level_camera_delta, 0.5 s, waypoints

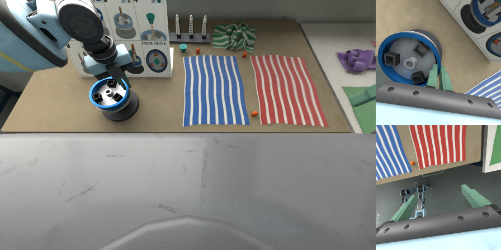R 389 205 133, 0 100 0, 100 0 0, 110. L -222 365 298, -2 100 0, 87 1 49, 7. Base. Head 0 69. Camera 1259, 0 93 36, 100 0 0

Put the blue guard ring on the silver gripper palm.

R500500500 L496498500500500497497 B500500500
